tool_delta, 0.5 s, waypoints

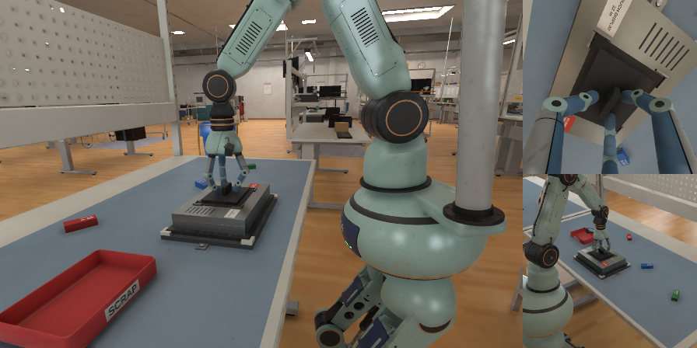R -98 223 677, 0 100 0, -97 0 24, 36, tips 0 -27 146, 22 13 146, -22 13 146. Base. Camera 1169, 0 27 96, 100 2 0

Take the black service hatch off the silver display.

R500500500500500500484t500508500i493495500m507495500 B500500500
